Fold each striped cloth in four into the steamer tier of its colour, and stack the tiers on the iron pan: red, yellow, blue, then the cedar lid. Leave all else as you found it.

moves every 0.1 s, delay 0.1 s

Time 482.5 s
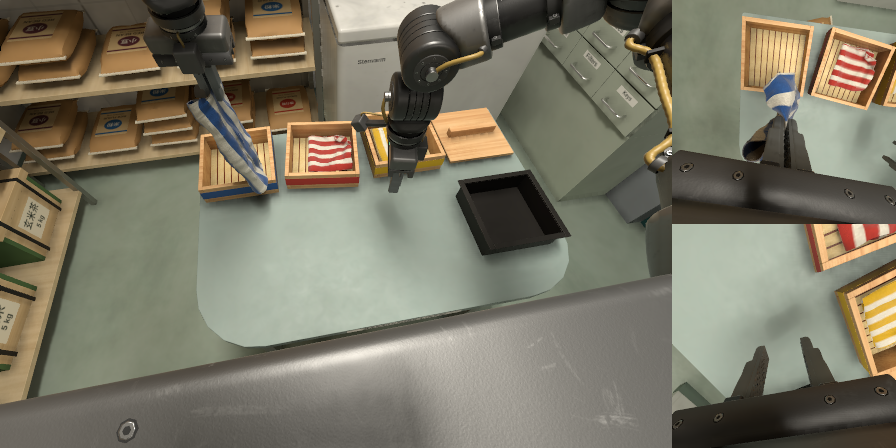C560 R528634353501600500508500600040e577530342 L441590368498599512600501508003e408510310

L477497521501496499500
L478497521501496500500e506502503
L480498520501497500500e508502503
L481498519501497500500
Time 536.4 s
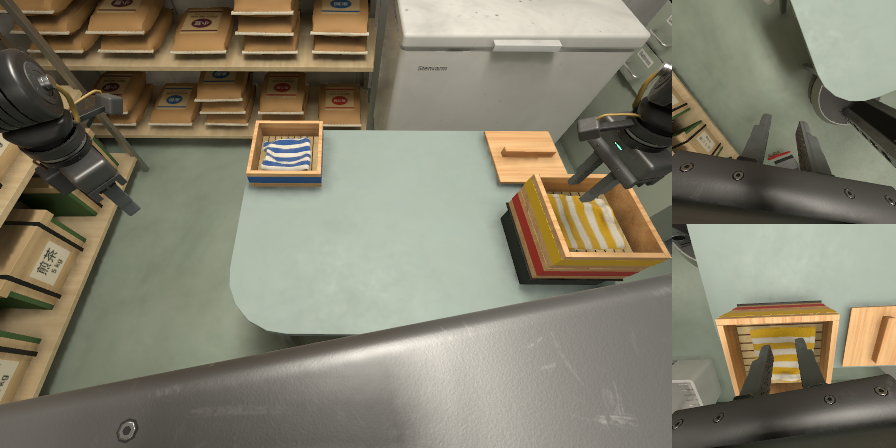C560 R607612331500600499482501598028e644532292 L409607320501600500577499437031e362517281

B500500562
L500500500 B500500548
R501500499 B500500533
B500500516
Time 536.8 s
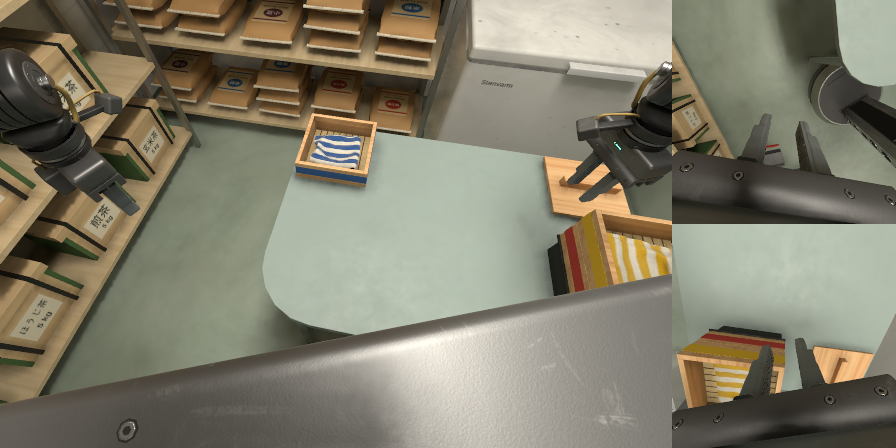C560 R606612331500600499482501598028e645532289 L409607320501600501577499437031e363517283

R503500498 L503499501
hold
hold
R500500500
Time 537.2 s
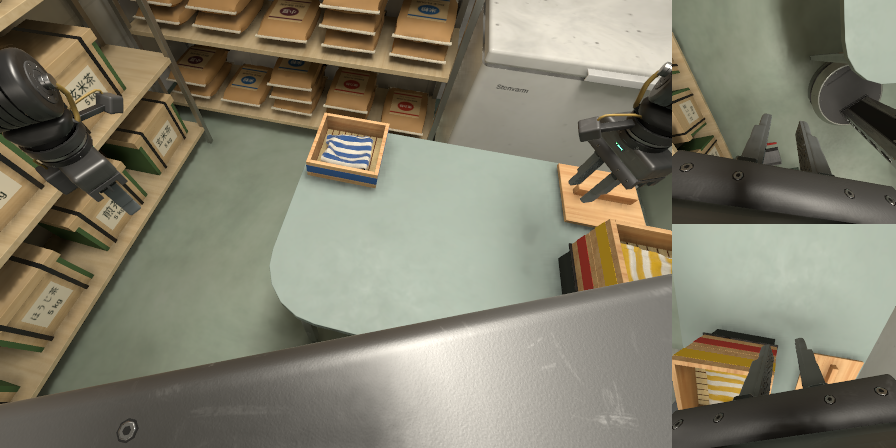C560 R607612331500600500482500598028e645532288 L409607321501600501577500437031e363517285

hold
hold
hold
hold
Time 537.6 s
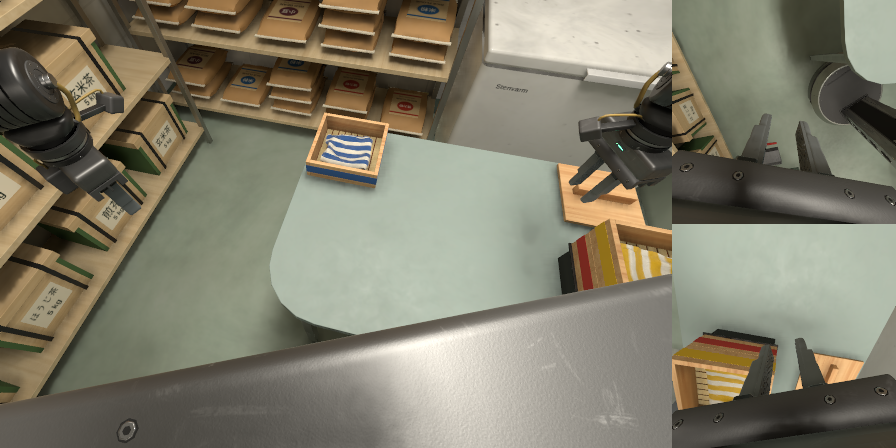C560 R607612331500600500482500598028e646532287 L409607321501600500577500437031e364517285

R492502504500501500500
R482504509500502500500
R473506513500503500500
R470507515500504500500
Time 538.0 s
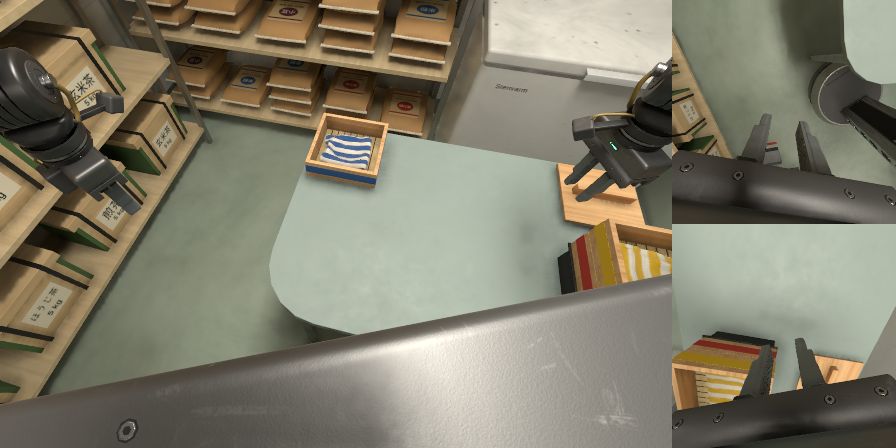C560 R603613333500600499484501599028e642529293 L409607321501600501577500437031e363517285

R467508517500505500500
R465509518500505500500
R462510519501505501500
R460510520501505501500e472499535
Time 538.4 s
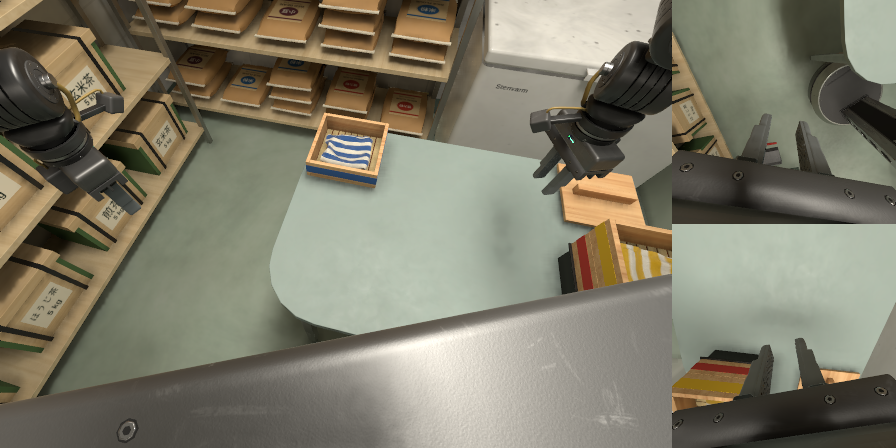C560 R590617339501600499490501599028e633525307 L409607321501600501577500437031e363517285

R458510521501505501500
R457511521500505500500
R457511521500505500500
R457511521500505500500
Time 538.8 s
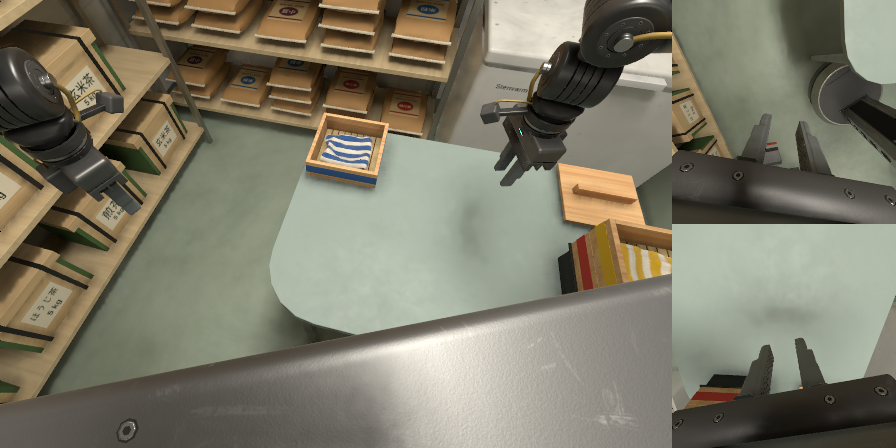C560 R575621347500600500496500600028e619525320 L409607321501600501577500437031e363517285

R458510520500505500500
R459510520501505501500
R461510518501505501500
R463510517501505500500e463504521
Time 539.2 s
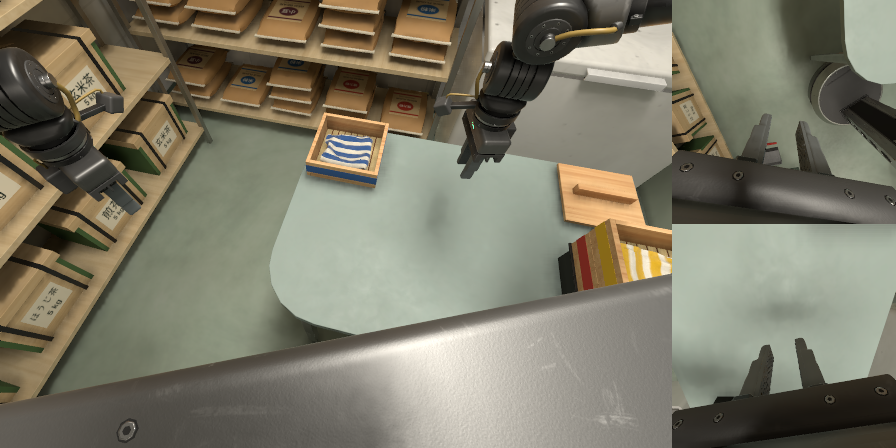C560 R559625355500600500503500600028e605527331 L409607321501600501577500437031e364517285

R464509516500504500500e463504519
R463509516500504500500e464505517
R463510516500504500500e462508516
R462510516500504500500
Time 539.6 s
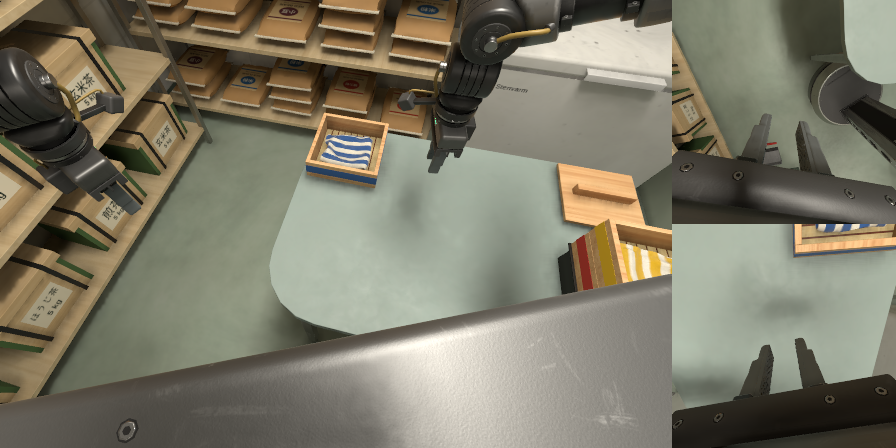C560 R545629361500600500509500600028e590529338 L409607321501600501577500437031e364517285

R462510516500504500500
R461510516501504501500
R461511516501504500500
R462510516501504500500
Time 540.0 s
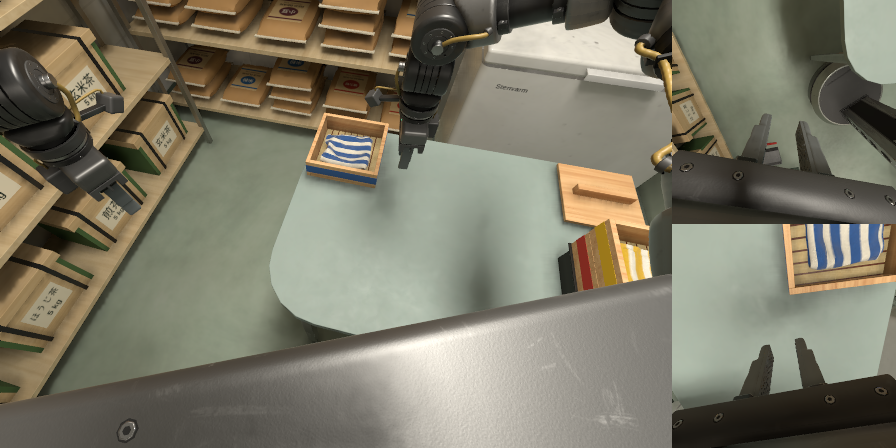C560 R530632367500600500514500599028e576534342 L409607321501600501577500437031e364517285

R463510515500504500500
R465509515500503501500
R467509513500503500500
R469508513501503500500
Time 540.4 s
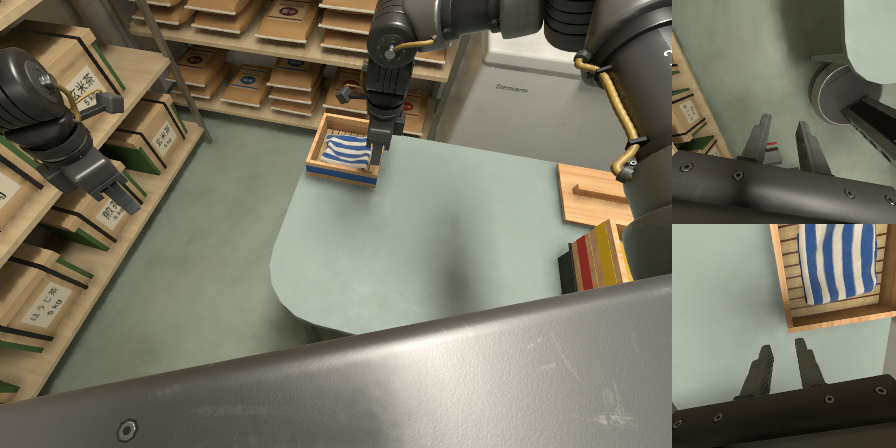C560 R516636373500600499519501598028e561539344 L409607321501600501577500437031e364517285

R472508511501503500500
R476506510e472506499
R480506507500502500500
R484504506
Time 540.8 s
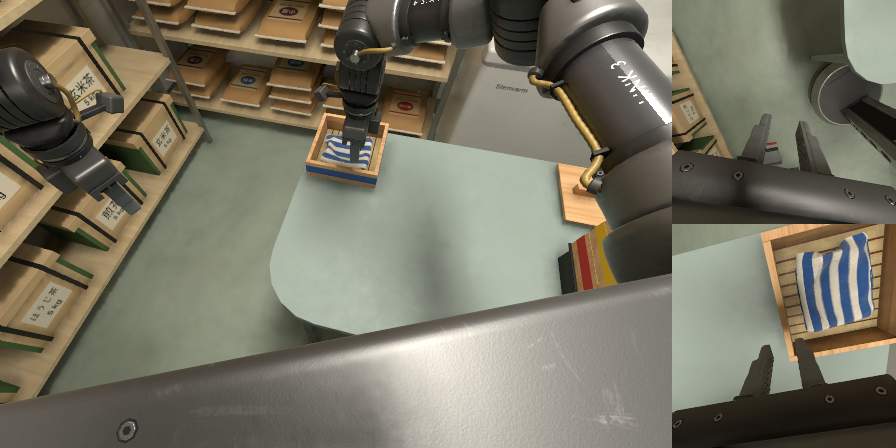C560 R507639376500600500522500598028e552542344 L409607321501600501577500437031e364517285

R491503503
R496500502
hold
hold
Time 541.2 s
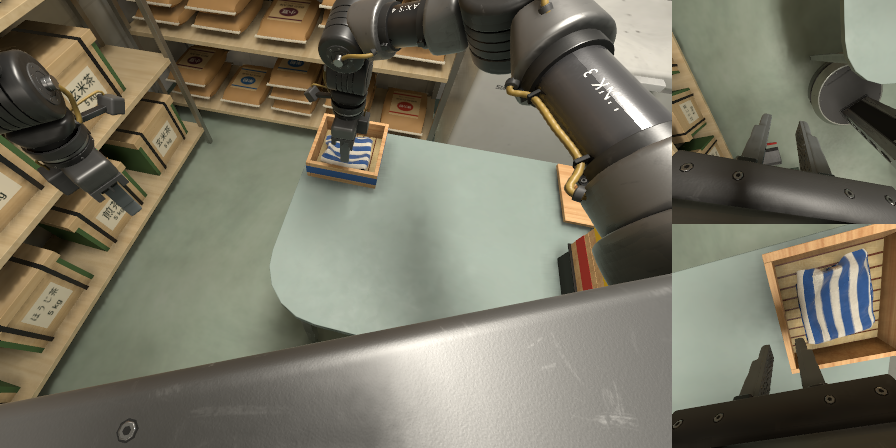C560 R503641378500600500523500597028e546543343 L409608321501600500577500437031e364517285

hold
R499504500
R497508501
R496513501
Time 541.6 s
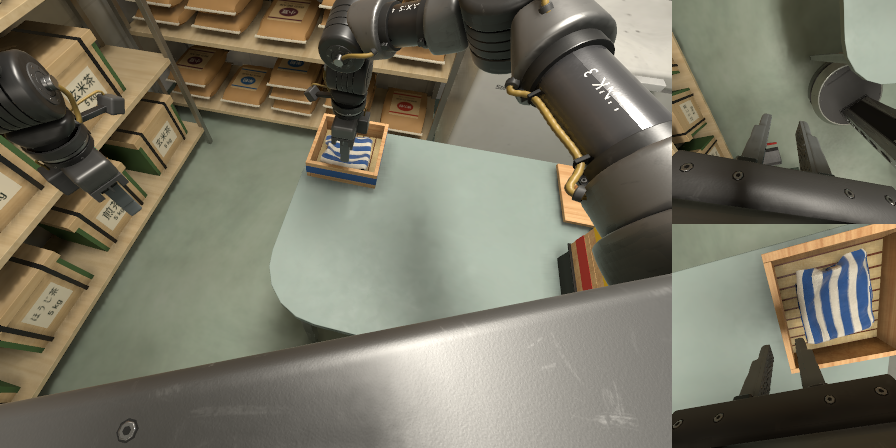C560 R503641378500600500523500597028e545545343 L409608321501600501577500437031e364517285

R496515501
R496516501
R496517501501500501500
R497516501
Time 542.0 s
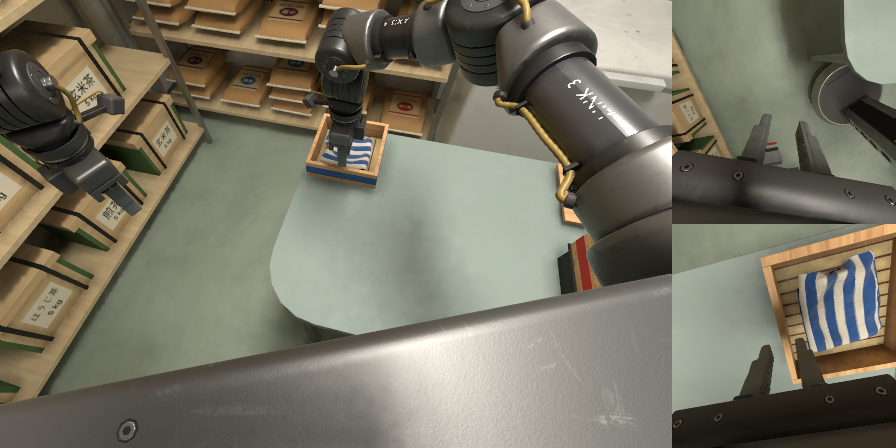C560 R501647379500600500523500597028e542549343 L409608321501600501577500437031e364517285

R498516501
R499516500
R499516500
R499516500
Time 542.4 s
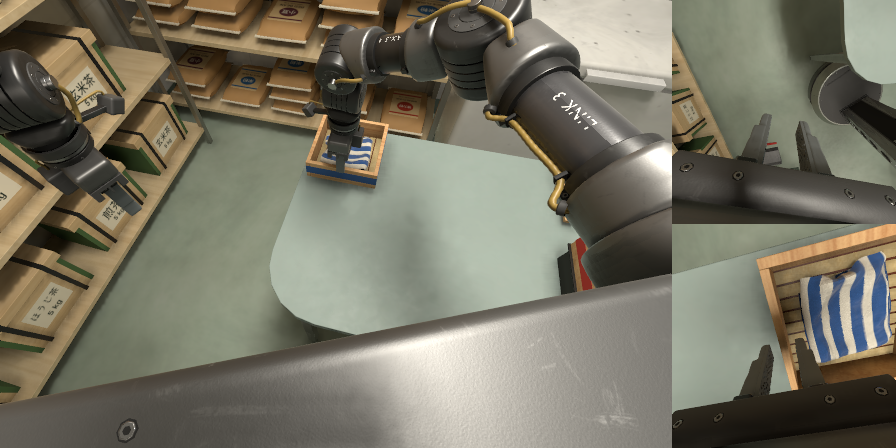C560 R500653379499600500523500597028e541554342 L409608321501600501577500437031e363517285

R500515500
R500515500
R501515500
R500514500
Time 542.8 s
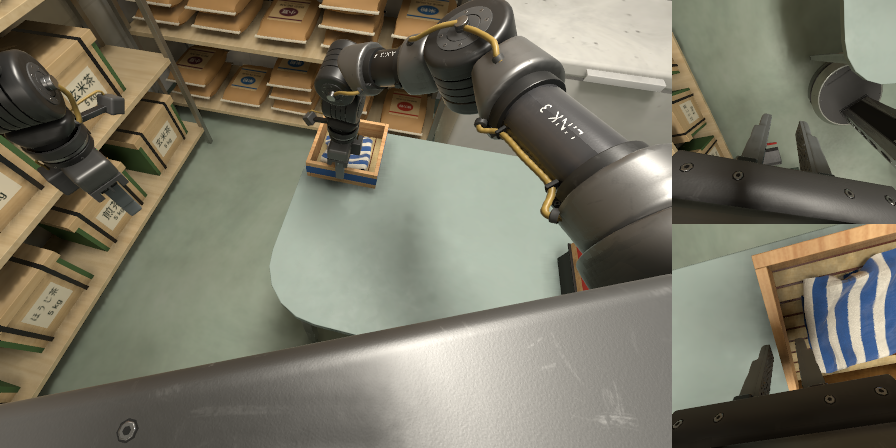C560 R500659379499600500523500597028e539559341 L409608321501600501577500437031e364517285

R500513500
R499510500
R500507500
hold
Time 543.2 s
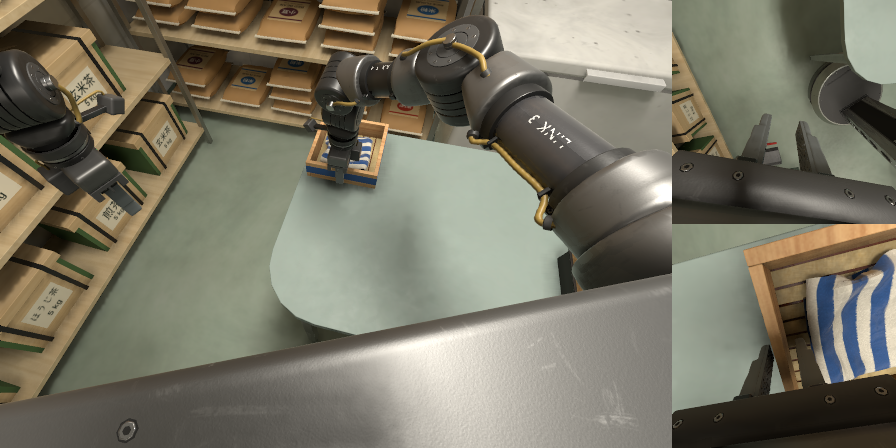C560 R500663379499600500523500597028e538562341 L409608321501600500577500437031e364517285

R501502499
hold
R500500500500500500491
hold
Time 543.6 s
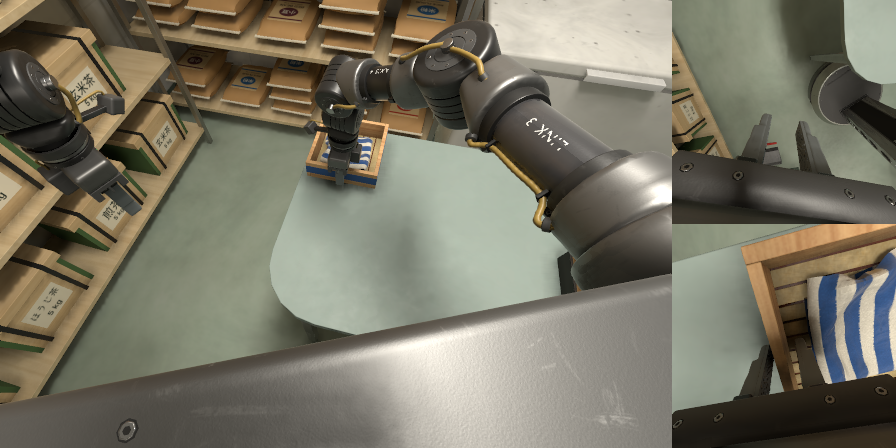C560 R500664379499600500523500597028e537562340 L409608321501600500577500437031e364517285

hold
hold
R500500500500500500492
hold
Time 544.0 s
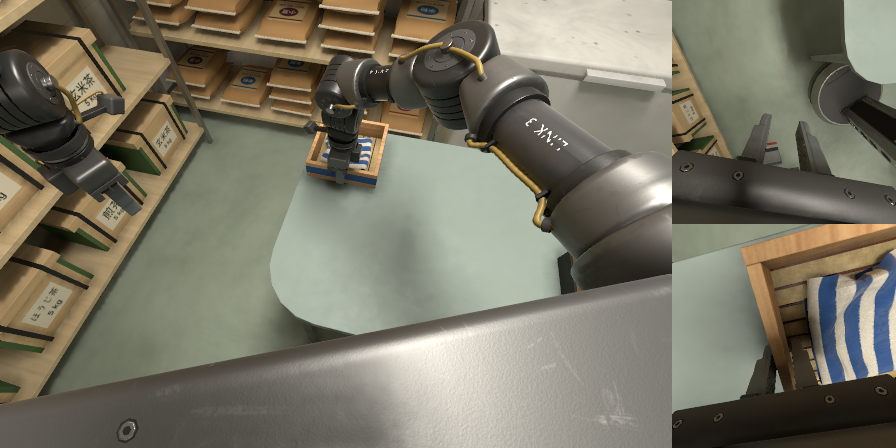C560 R500664379499600500523500597013e537562340 L409608321501600500577500437031e364517285

hold
hold
R500500500500500500489
hold
hold
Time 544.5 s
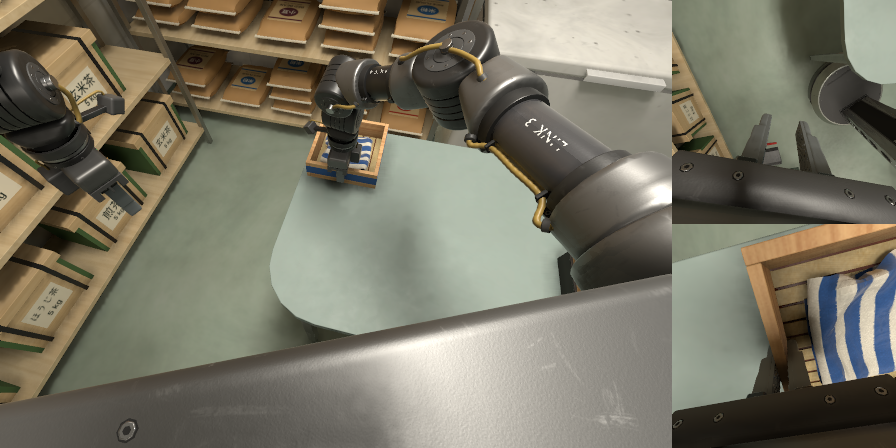C560 R500664379499600500523500597010e537563340 L409608321501600500577500437031e364517285

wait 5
R501496499
R501493499
R501489500
R500487500
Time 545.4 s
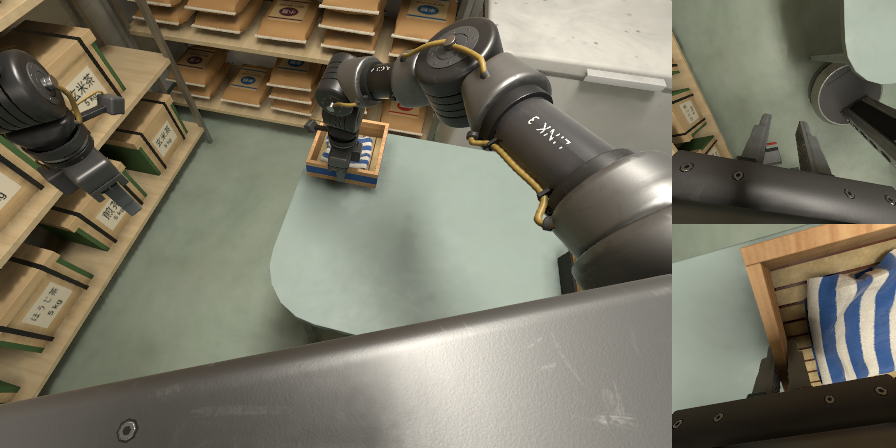C560 R500663378499600499523501597010e538561341 L409608320501600500577500437031e364517285

R500484499
R500482499e506483504
R501482499e506482504
R502483498
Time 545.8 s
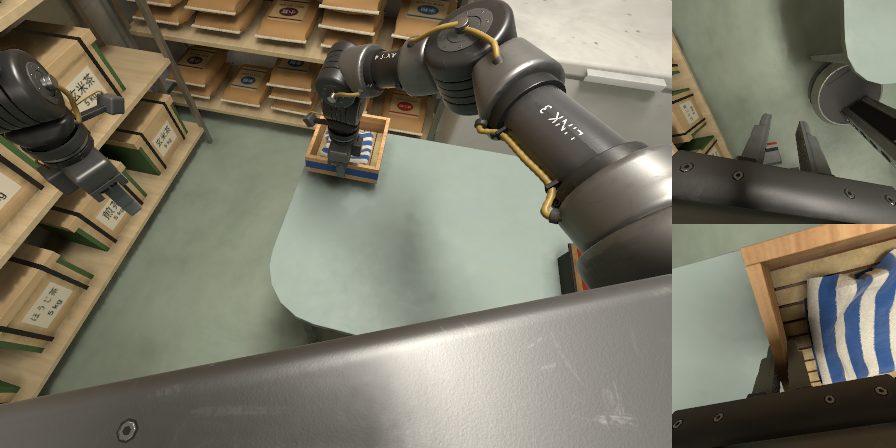C560 R500656378499600500523500597010e540555342 L409607321501600500577500437031e364517285

R503483497
R505482497
R509481496501499499500
R512479495501498499500
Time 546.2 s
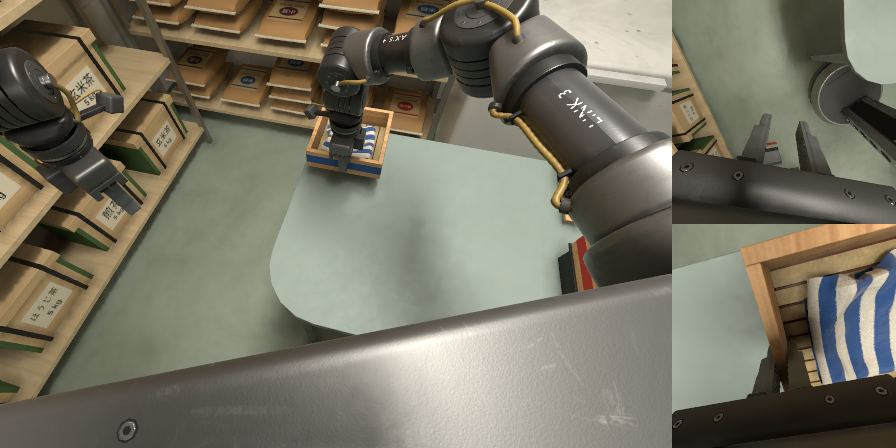C560 R502650377499600500523500597010e544550343 L409607321501600500577500437031e364517285

R515478493501497500500
R517477492501496500500
R520477491500496500500
R521477491500496499500
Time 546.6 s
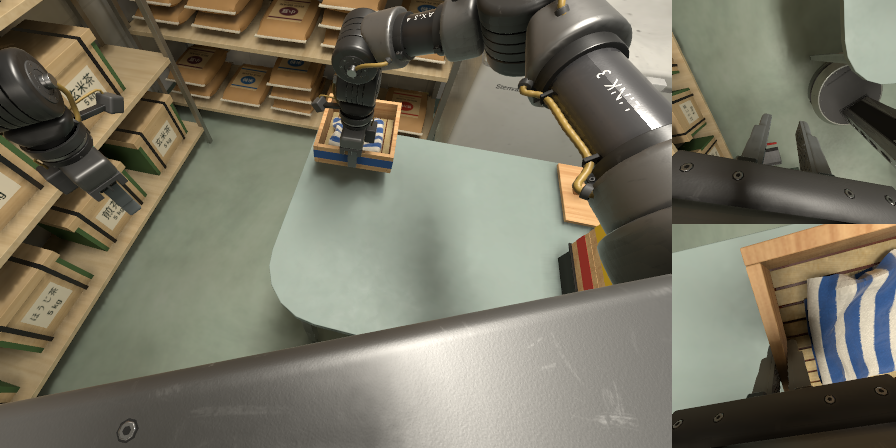C560 R508642374499600500518500598010e554543344 L409607321501600500577500437031e363517285

R523477490500496499500
R523478490501495499500
R524479490501495500500e528479497
R524480490501495500500
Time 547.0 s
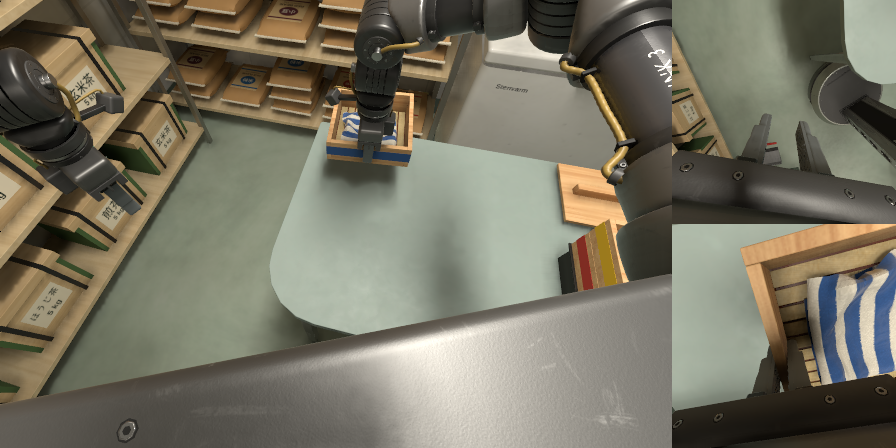C560 R517634370500600500512500599010e564535344 L409607321501600500577499437031e364517285

R523481490500496500500
R522482490500496500500
R521484490501495500500
R521485490501495500500
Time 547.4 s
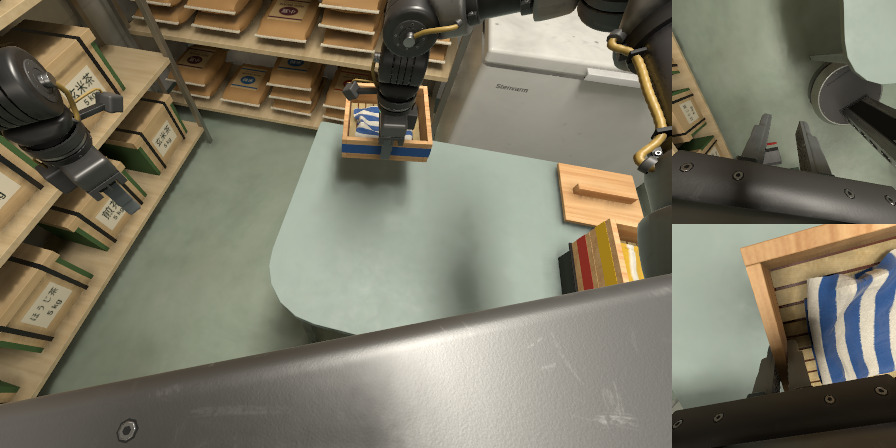C560 R525627367500600500506500600010e574529342 L409607321501600500577500437031e363517285

R523486489501495499500
R524486488500494499500
R525487488501494500500
R525487488501494500500
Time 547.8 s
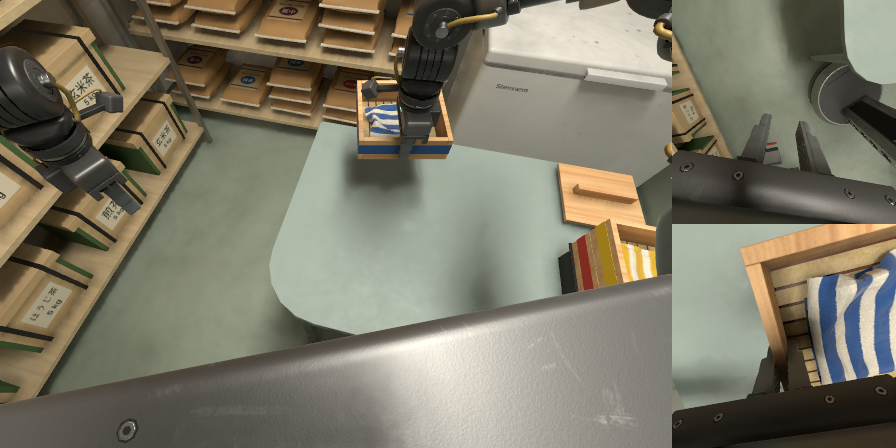C560 R534623362500600500498500600010e583525339 L409607321501600500577500437031e364517285

R526487488501494500500e526487489
R525487488501493500500
R523488488501494500500
R522489489501495500500
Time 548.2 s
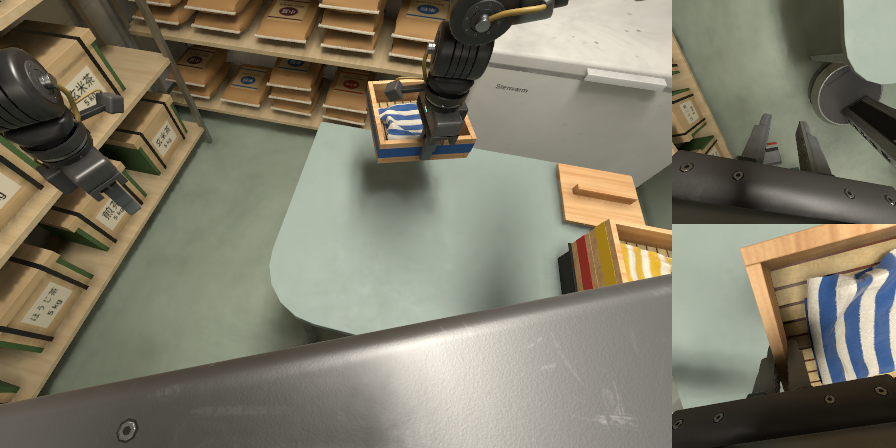C560 R544619358500600500490500600010e593522335 L409607321501600500577500437031e363517285

R520491490500495500500
R518491492500495500500
R515493493501496500500
R511494495501497500500
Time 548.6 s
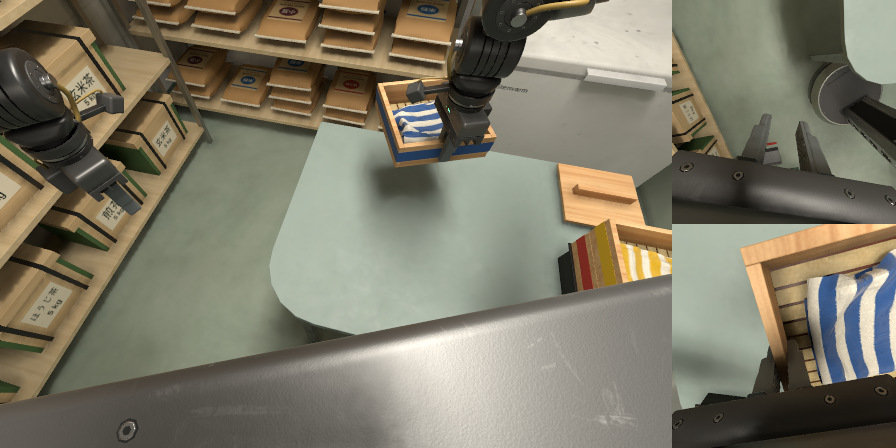C560 R551616355500600500484500599010e601520331 L409607321501600500577500437031e363517285

R506496496
hold
hold
hold
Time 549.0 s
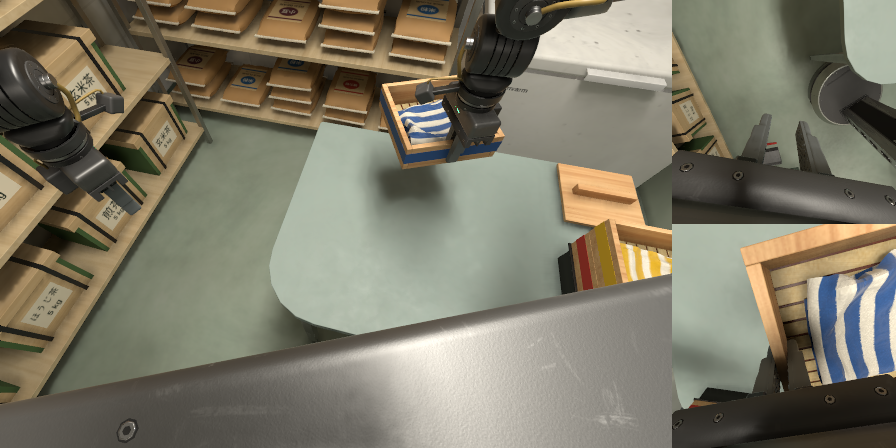C560 R552615354500600499482501598010e602520330 L409607321501600500577500437031e363517285

B500500496
B500500485
R500499500502500500500 B500500468
R502499500 L502499500 B500500452
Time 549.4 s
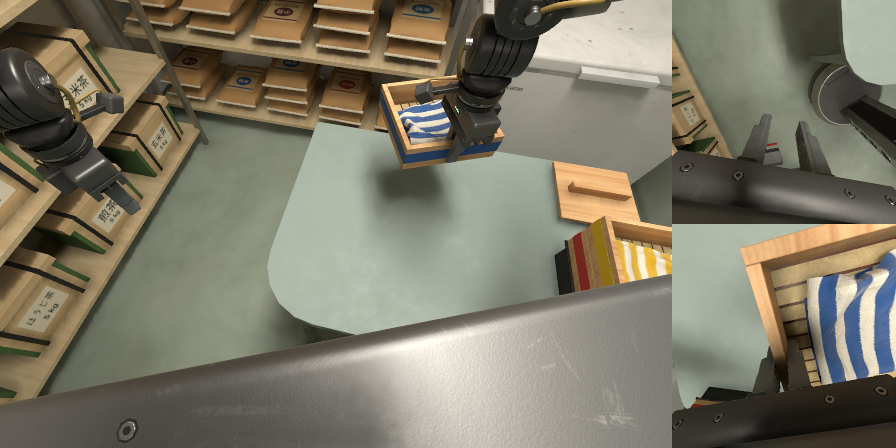C560 R553615354500600500482500598010e603520330 L409607321501600501577499437031e364517285

R504499500 L503499501 B500500439
L503499501 B500500430
R502499499 B500500427
B500500428
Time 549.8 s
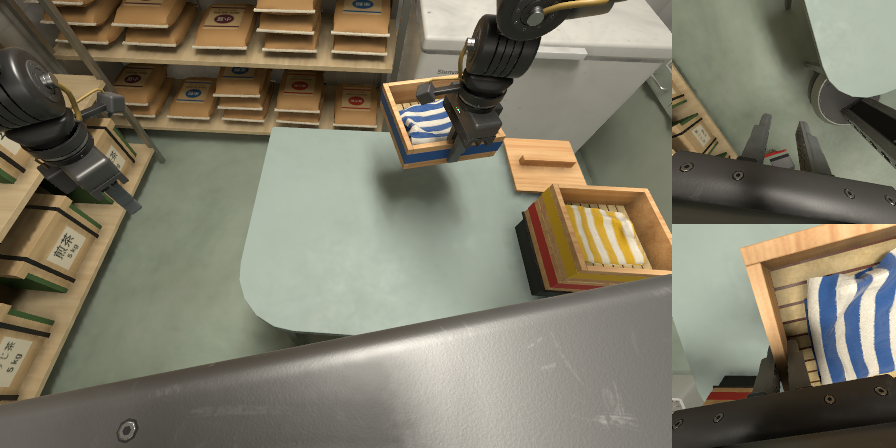C560 R553615354500600500482500598010e602519330 L409607321501600500577500437031e363517285

B500500434
B500500443
B500500456
L499500499 B500500473
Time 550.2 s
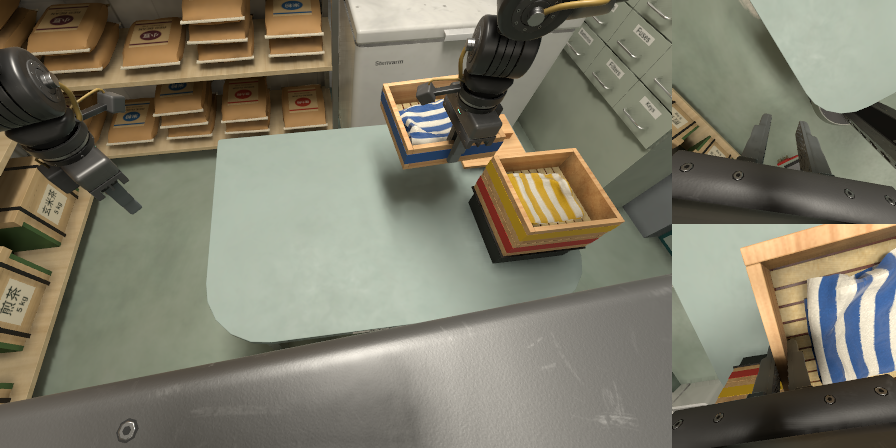C560 R553615353500600500482500598010e602520330 L409607321501600500577500437031e363517285

R498498500
R496498500 L497500498
hold
hold
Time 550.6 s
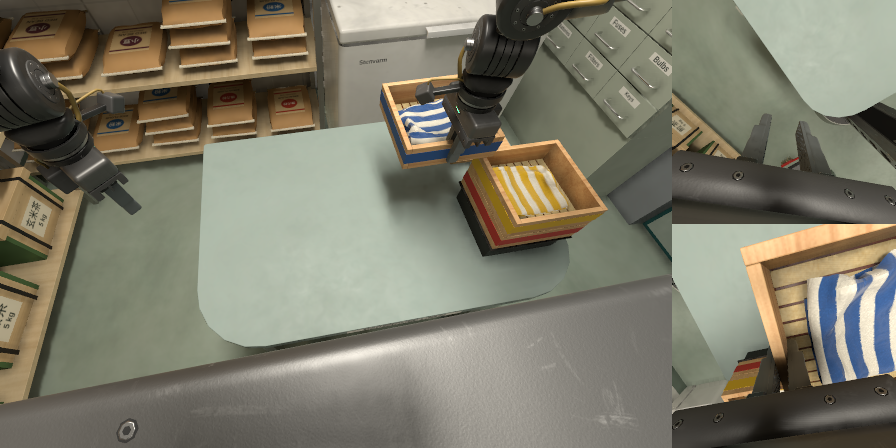C560 R552615354500600500482500598010e603520330 L409607321501600500577500437031e364517285

hold
hold
R507499496
R513498493
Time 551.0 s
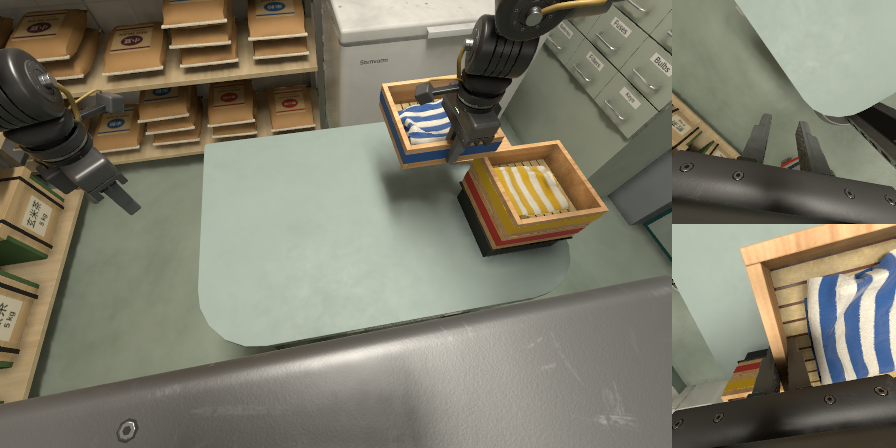C560 R553615353500600500482500598010e603520330 L409607320501600500577500437031e363517285

R519498490
R523498489
R527499487
R529499487
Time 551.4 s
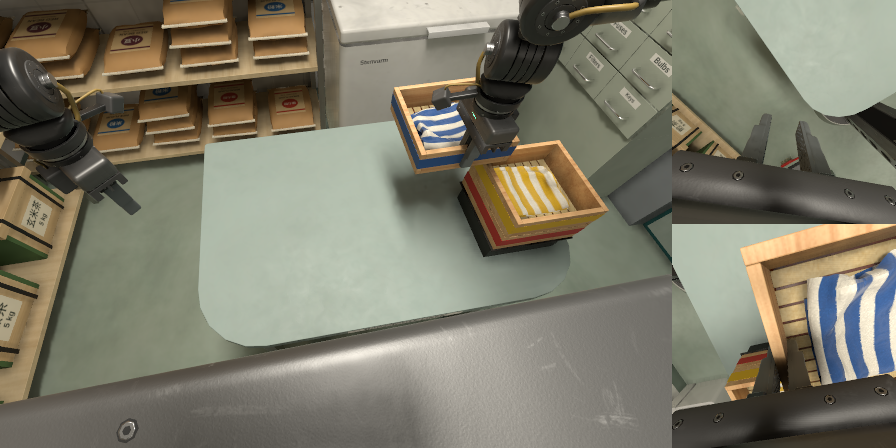C560 R561615349500600500482500598010e611520325 L409607321501600500577500437031e363517285

R530499486
R530499485
R529498485
R529498485e525503477
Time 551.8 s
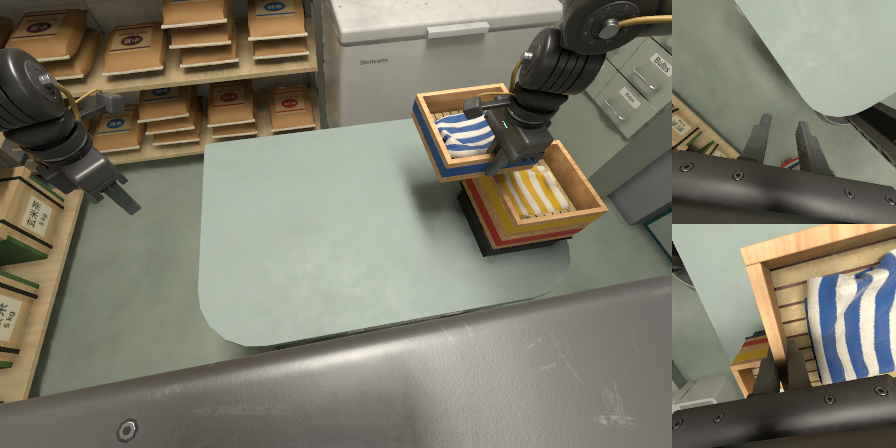C560 R572615344500600500482500598010e622522317 L409607321501600500577500437031e363517285

R528499486e523502477
R527499487
R525499488
R523499488
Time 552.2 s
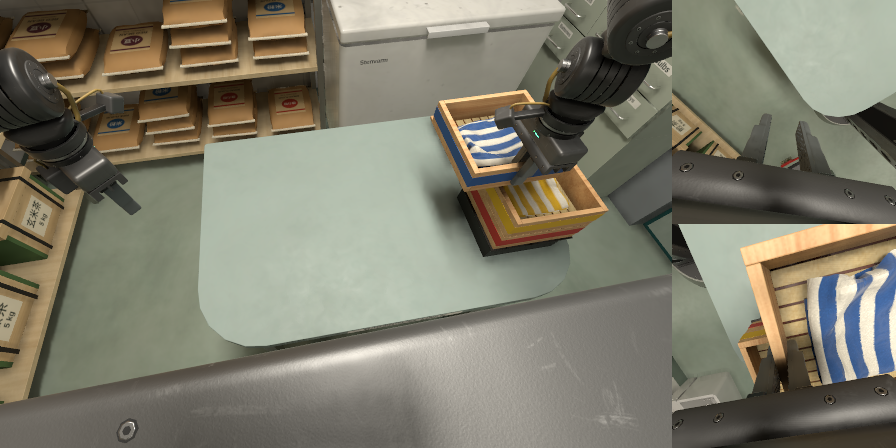C560 R583615339500600500482500598010e631524309 L409607321501600500577500437031e363517285

R523499487
R524499487
R524500487
R523500487
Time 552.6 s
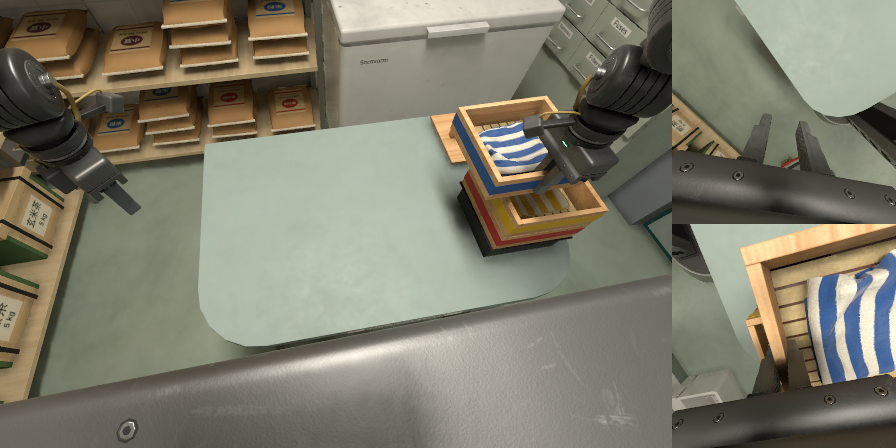C560 R592615334500600500482500598010e638528300 L409607321501600500577500437031e363517285

R523500488
R521500489
R519500490
R517500491
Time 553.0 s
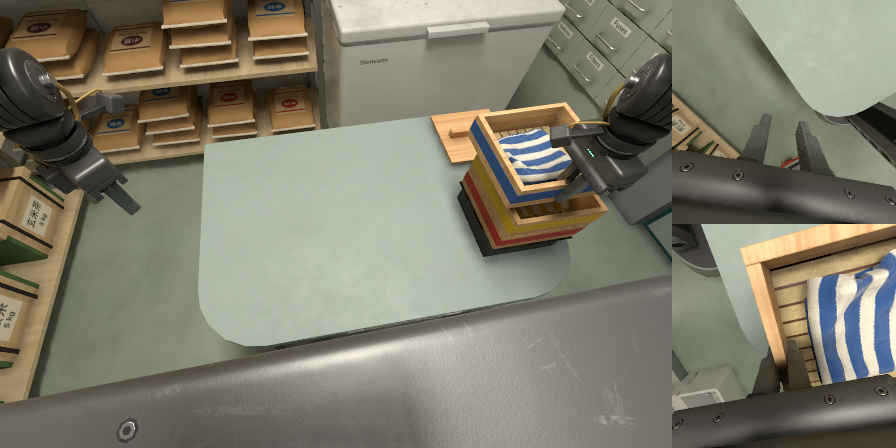C560 R600615330500600500482500598010e644533291 L409607321501600500577500437031e363517285

R513500493
R510500495
R508501497
R506501498
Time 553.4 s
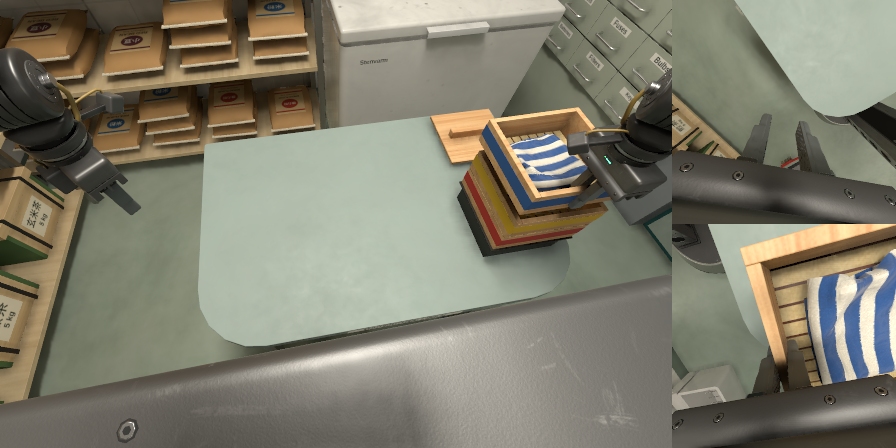C560 R604616328500600500482500598010e646536287 L409607321501600500577500437031e363517285

R505502498
R504503498
R503503499
R503503499
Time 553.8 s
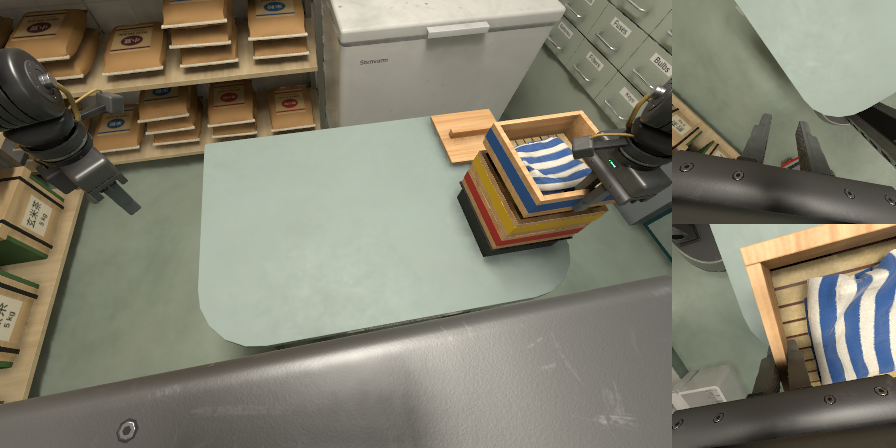C560 R606617327500600500482500598010e647538285 L409607321501600500577500437031e363517285

R502502500
R502502500
hold
hold
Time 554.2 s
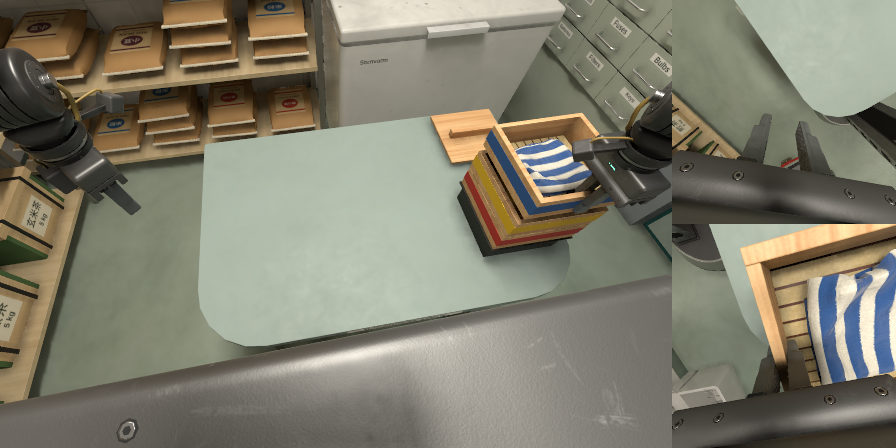C560 R607619327500600500482500598010e647538285 L409607321501600500577500437031e363517285

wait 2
R498500499501500501500
R498502499
R498503499
R499503500
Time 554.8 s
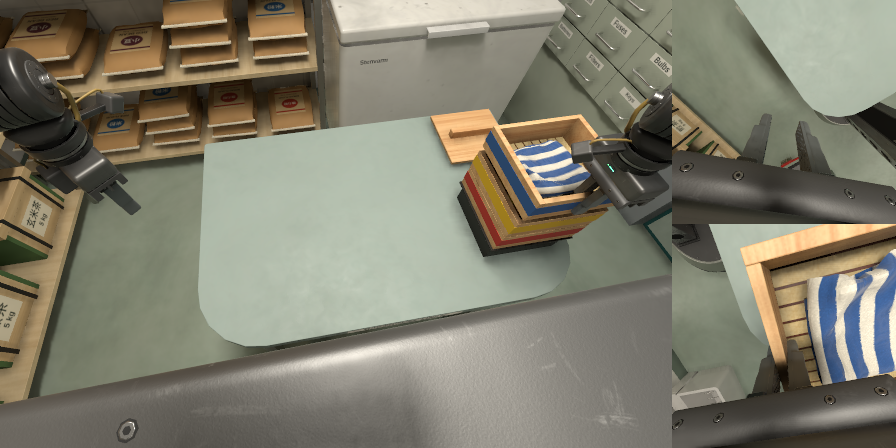C560 R607620327500600500482500598010e648539285 L409607321501600500577500437031e363517285

R500502501
R500502500
R500502500
R499502500
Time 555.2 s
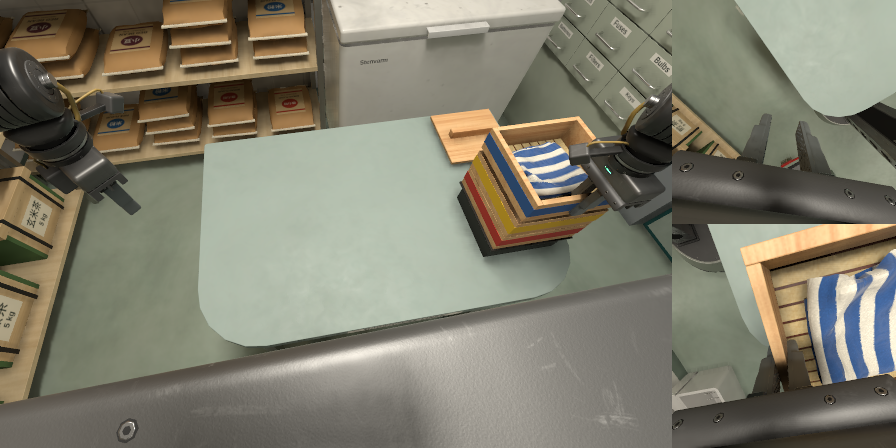C560 R607621327499600500482500598010e647539285 L409607321501600500577500437031e363517285

R500502500
R500502500
hold
R499501500
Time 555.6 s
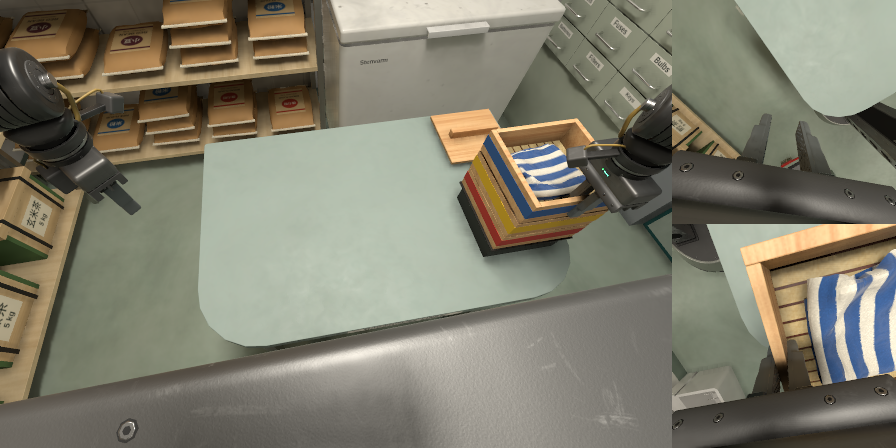C560 R607622327500600500482500598010e647539285 L409607321501600500577500437031e363517285

R499501500
R499502500
R500502500
hold
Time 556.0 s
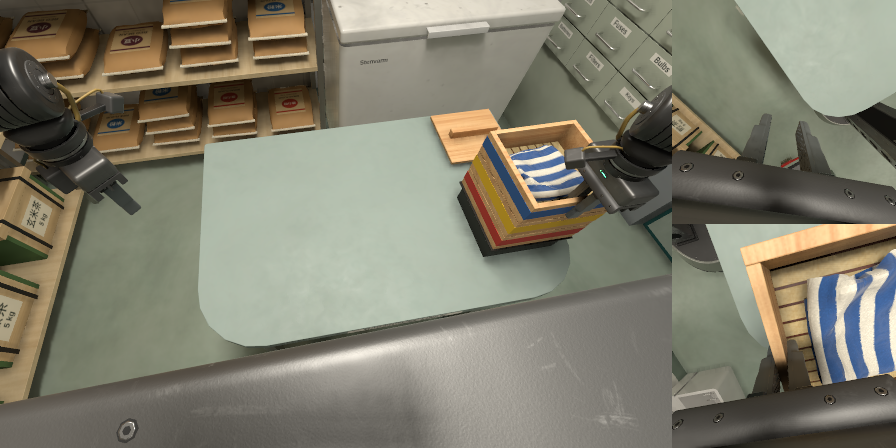C560 R607623327499600500482500598010e647539285 L409607321501600500577500437031e363517285

R500501500
R500502500
R500499500
hold
hold
